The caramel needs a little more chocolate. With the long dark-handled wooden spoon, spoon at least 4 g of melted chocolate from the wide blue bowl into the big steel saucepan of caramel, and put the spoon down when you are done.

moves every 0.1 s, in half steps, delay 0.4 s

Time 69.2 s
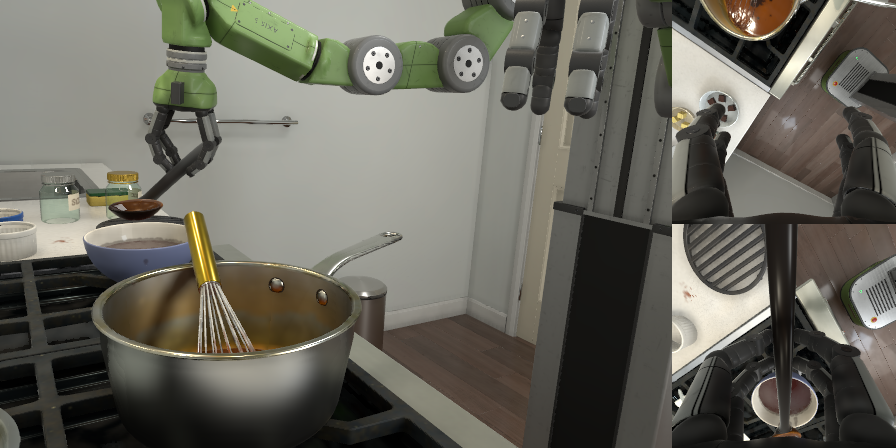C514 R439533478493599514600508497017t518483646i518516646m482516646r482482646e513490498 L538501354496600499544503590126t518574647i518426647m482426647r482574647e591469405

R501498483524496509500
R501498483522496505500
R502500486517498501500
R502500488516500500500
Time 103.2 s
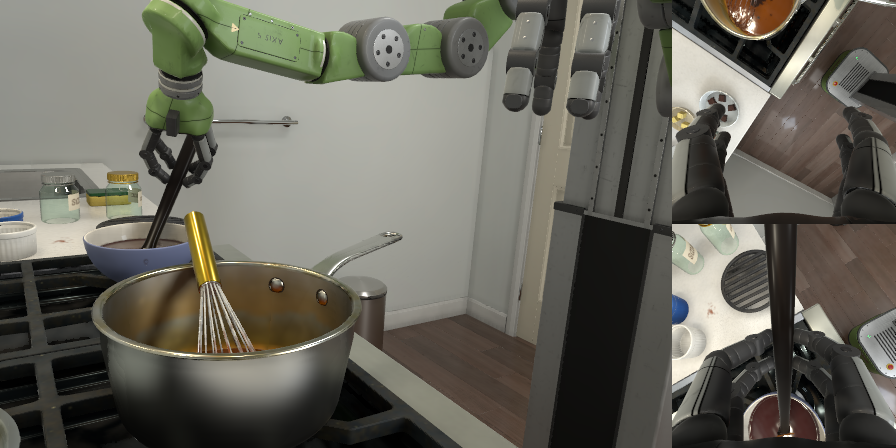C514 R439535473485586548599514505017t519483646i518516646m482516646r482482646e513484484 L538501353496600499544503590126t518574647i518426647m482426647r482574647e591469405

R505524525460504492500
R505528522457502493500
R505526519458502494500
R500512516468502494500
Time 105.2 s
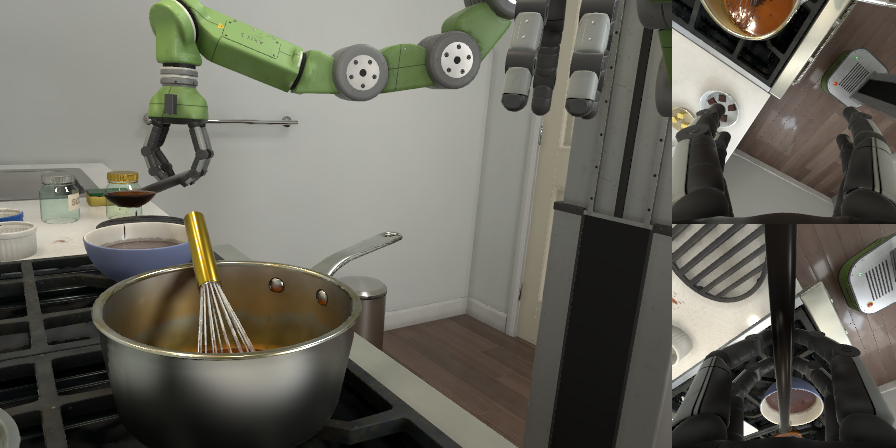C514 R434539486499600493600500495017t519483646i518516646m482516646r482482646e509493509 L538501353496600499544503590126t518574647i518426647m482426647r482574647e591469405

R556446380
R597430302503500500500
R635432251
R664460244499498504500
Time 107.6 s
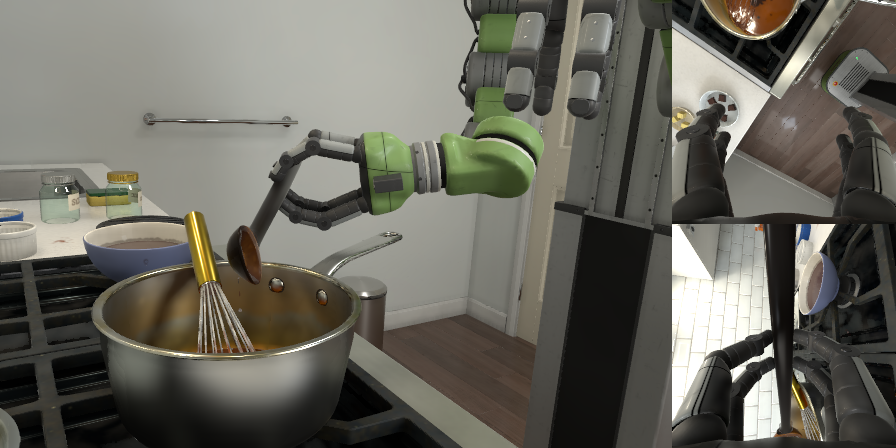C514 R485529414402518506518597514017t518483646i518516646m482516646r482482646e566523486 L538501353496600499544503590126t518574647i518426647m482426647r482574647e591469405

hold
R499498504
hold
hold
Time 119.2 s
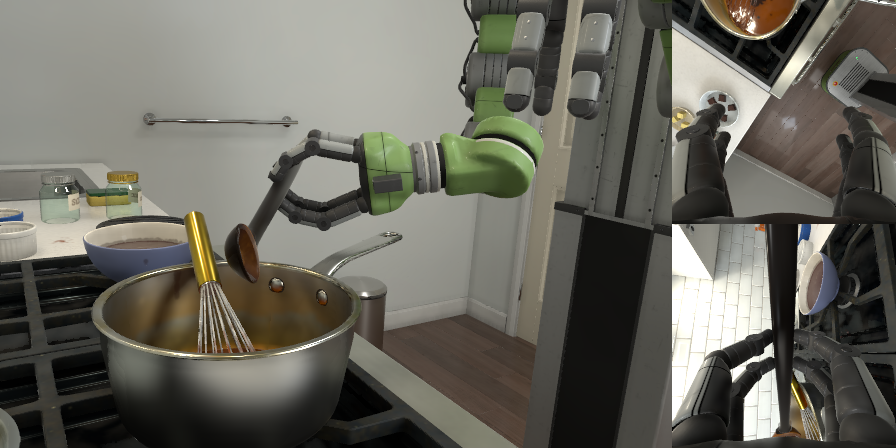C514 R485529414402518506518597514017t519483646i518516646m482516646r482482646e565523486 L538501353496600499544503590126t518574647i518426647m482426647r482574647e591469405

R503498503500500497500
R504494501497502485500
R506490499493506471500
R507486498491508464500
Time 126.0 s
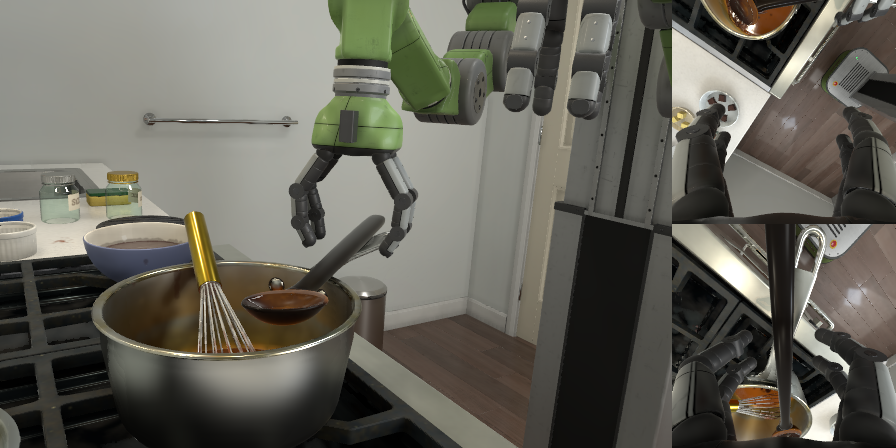C514 R505539400499600497596500472069t518457647i518543647m482543647r482457647e542499467 L538501353496600499544503590126t518574647i518426647m482426647r482574647e591469405

R506464524482500503500
R505464528479500506500
R503466531478500508500
R500470534476500506500
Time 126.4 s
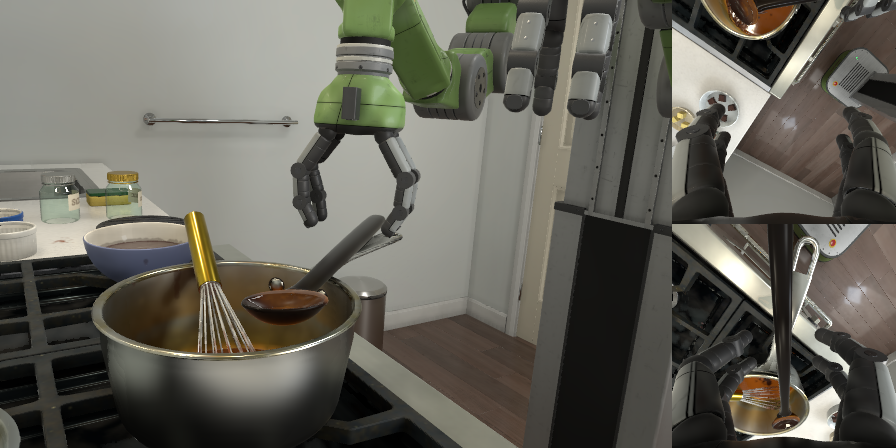C514 R505533401498600493596500472069t518457647i518543647m482543647r482457647e543499468 L538501353496600499544503590126t518574647i518426647m482426647r482574647e591469405

R498474540476500506500
R494476545476500506500
R490480549474500507500
R488480555472500508500
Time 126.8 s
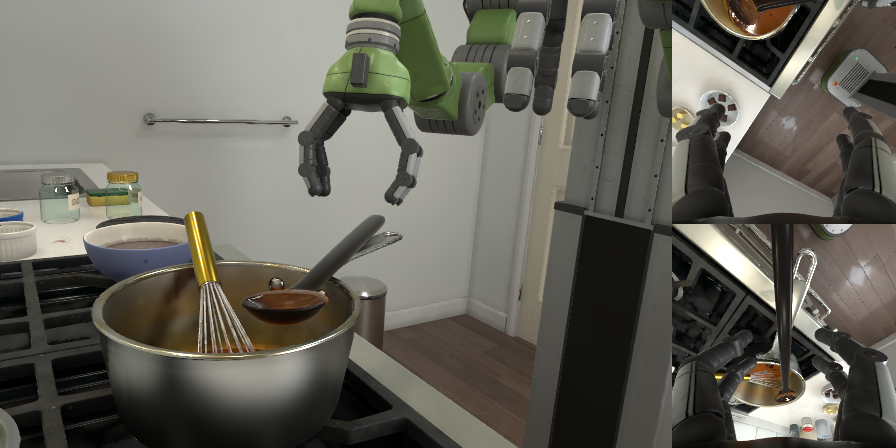C514 R506526405493597479596500472069t518457647i518543647m482543647r482457647e545504475 L538501353496600499544503590126t518574647i518426647m482426647r482574647e591469405

R489484554475500508500
R493490533485500503500
R497496513494500501500
hold
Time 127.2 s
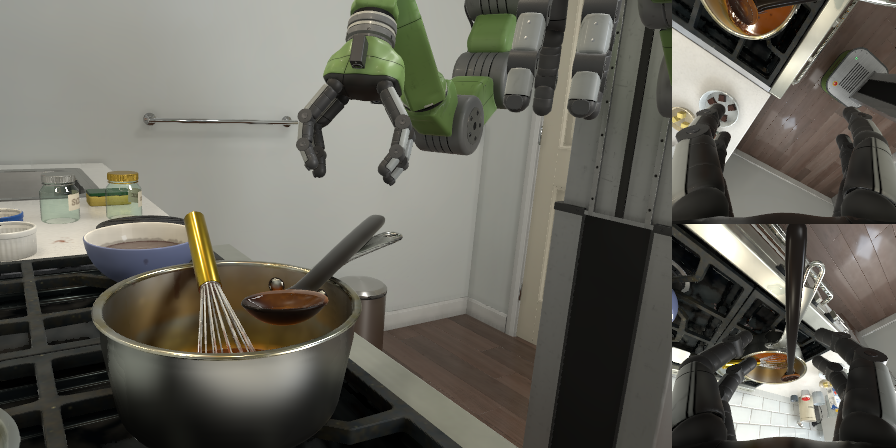C514 R504522414488591461596500472069t518457647i518543647m482543647r482457647e547512485 L538501353496600499544503590126t518574647i518426647m482426647r482574647e591469405

R503500500
hold
hold
hold
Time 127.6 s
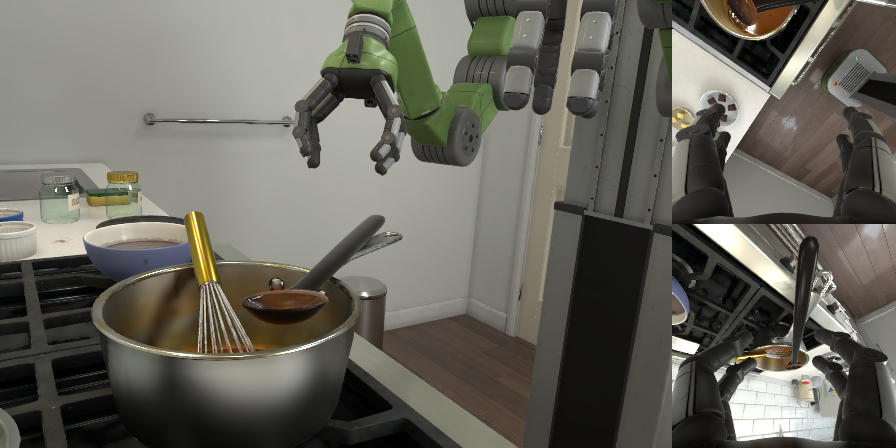C514 R502520419486587452596500472069t518457647i518543647m482543647r482457647e548518493 L538501354496600499544503590126t518574647i518426647m482426647r482574647e591469405

hold
hold
hold
hold
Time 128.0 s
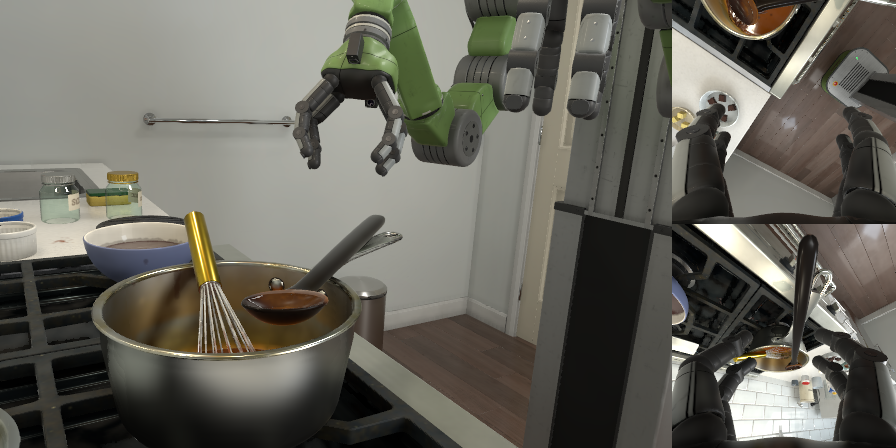C514 R503520419486587452596500472069t518457647i518543647m482543647r482457647e548518493 L538501353496600499544503590126t518574647i518426647m482426647r482574647e591469405

hold
hold
hold
hold
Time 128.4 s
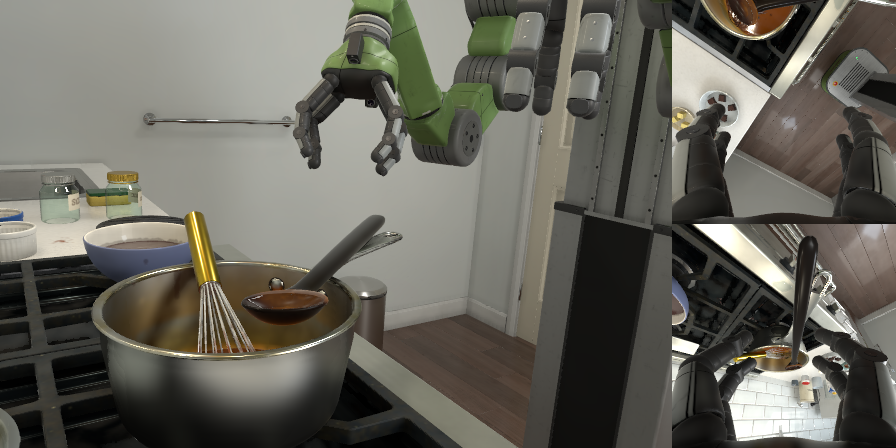C514 R503520419486587452596500472069t518457647i518543647m482543647r482457647e548518493 L538501353496600499544503590126t518574647i518426647m482426647r482574647e591469405

hold
hold
hold
hold
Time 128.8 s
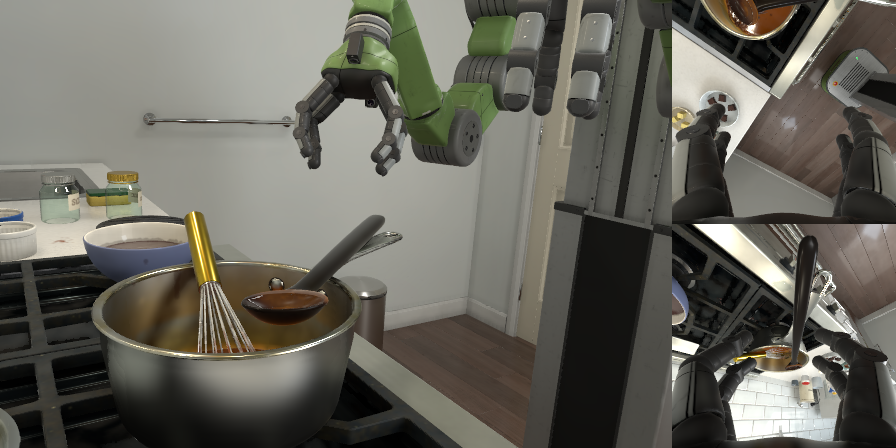C514 R503520419486587452596500472069t518457647i518543647m482543647r482457647e548518493 L538501353496600499544503590126t518574647i518426647m482426647r482574647e591469405

hold
hold
hold
hold
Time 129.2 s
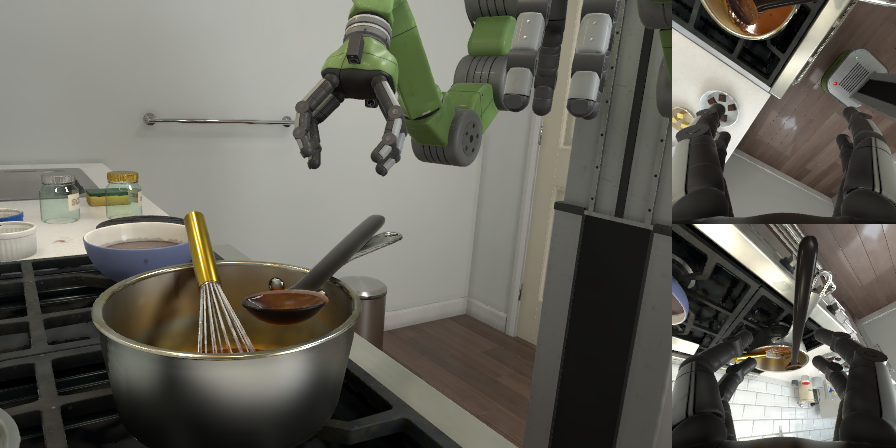C514 R503520419486587452596500472069t518457647i518543647m482543647r482457647e548518493 L538501353496600499544503590126t518574647i518426647m482426647r482574647e591469405

hold
hold
hold
hold
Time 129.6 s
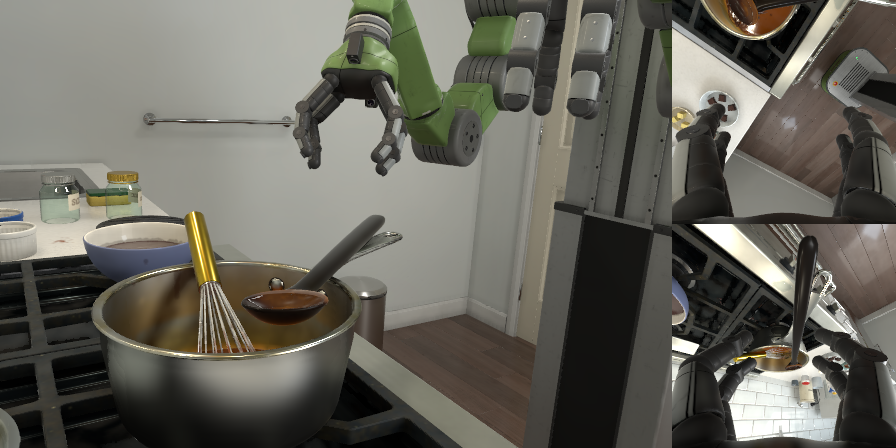C514 R503520419486587452596500472069t518457647i518543647m482543647r482457647e548518493 L538501353496600499544503590126t518574647i518426647m482426647r482574647e591469405

hold
hold
hold
hold
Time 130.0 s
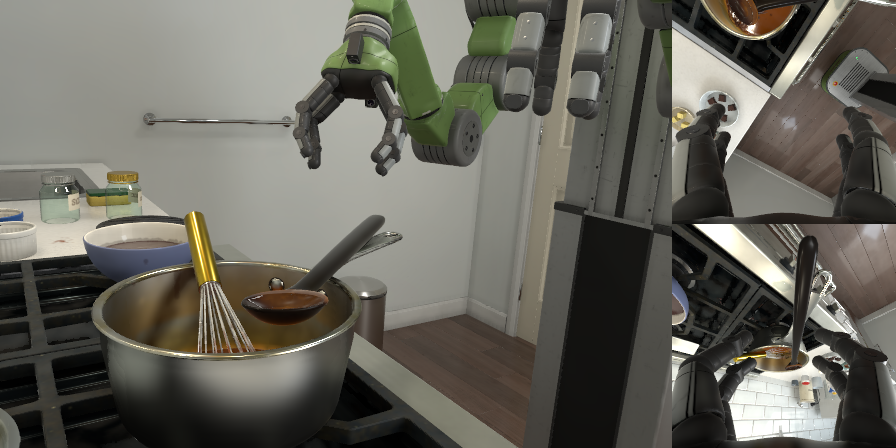C514 R503520419486587452596500472069t518457647i518543647m482543647r482457647e548518493 L538501353496600499544503590126t518574647i518426647m482426647r482574647e591469405

hold
hold
hold
hold
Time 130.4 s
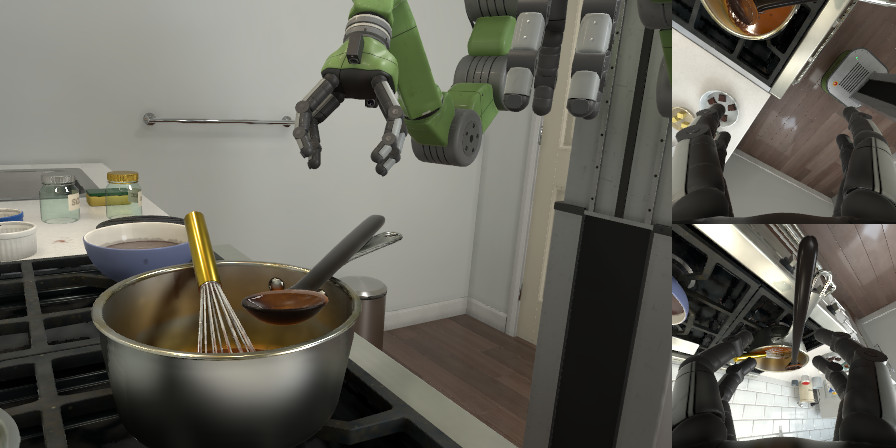C514 R503520419486587452596500472069t518457647i518543647m482543647r482457647e548518493 L538501353496600499544503590126t518574647i518426647m482426647r482574647e591469405

hold
hold
hold
hold
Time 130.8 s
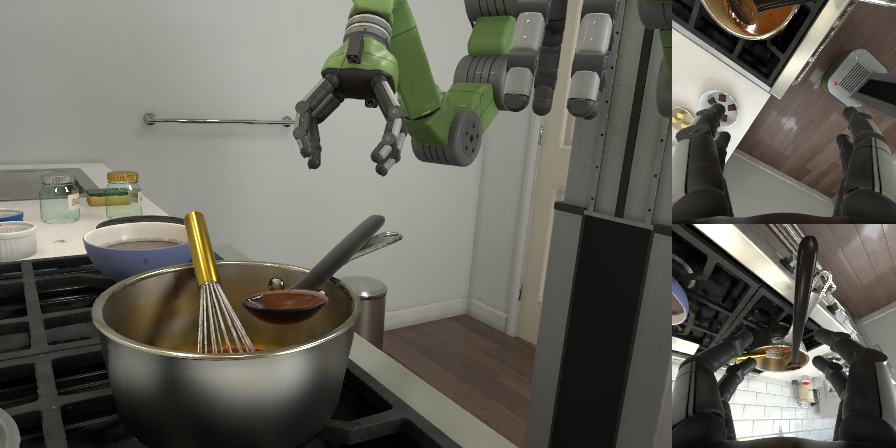C514 R503520419486587452596500472069t518457647i518543647m482543647r482457647e548518493 L538501353496600499544503590126t518574647i518426647m482426647r482574647e591469405

hold
hold
hold
hold
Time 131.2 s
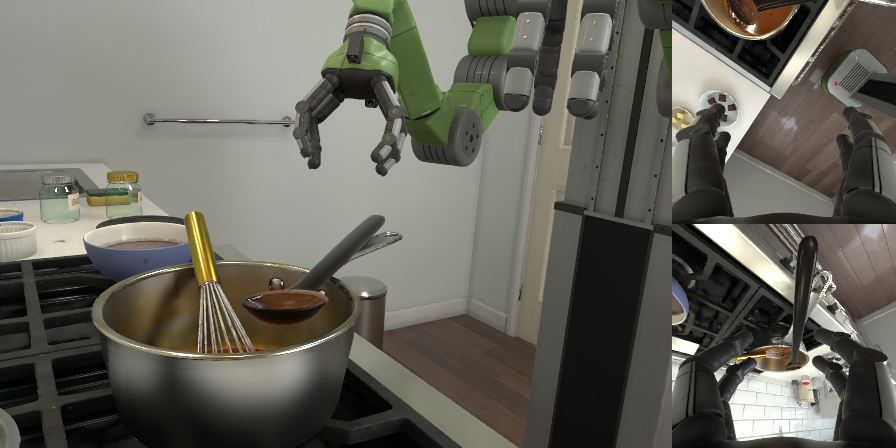C514 R503520419486587452596500472069t518457647i518543647m482543647r482457647e548518493 L538501353496600499544503590126t518574647i518426647m482426647r482574647e591469405

hold
hold
hold
hold
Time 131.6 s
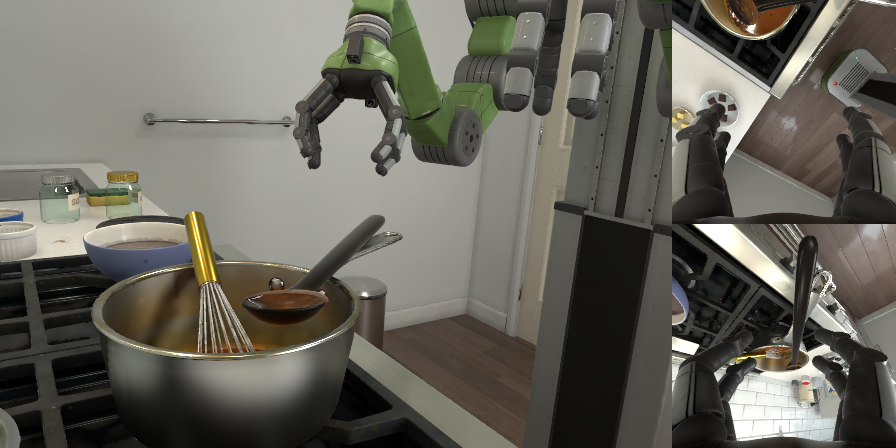C514 R503520419486587452596500472069t518457647i518543647m482543647r482457647e548518493 L538501353496600499544503590126t518574647i518426647m482426647r482574647e591469405

hold
hold
hold
hold
